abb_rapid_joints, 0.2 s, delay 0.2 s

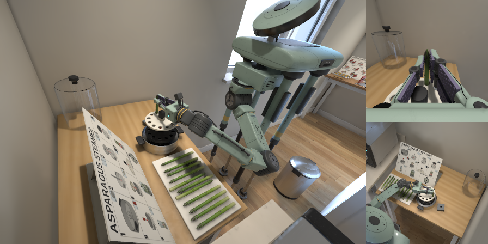R joints -79 67 68 120 -135 -51 -135, 671 -61 1051, 27 -96 -7, -96 -27 2, 10. Torso joints 604. Base. Camera 925 543 1423, -45 -67 -59, -87 47 12
MoveAbsJ [-78.6,67.2,67.8,120.2,-135.2,-51.1,-135.3], vmax, fine, tool0;
g_MoveTo 10.1;
Set_torso [604.0];
Set_base [0.0,0.0,0.0];

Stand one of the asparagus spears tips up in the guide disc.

MoveAbsJ [-78.7,67.4,67.8,120.2,-135.2,-51.1,-135.3], vmax, fine, tool0;
g_MoveTo 25.1;
Set_base [0.1,0.0,0.0];
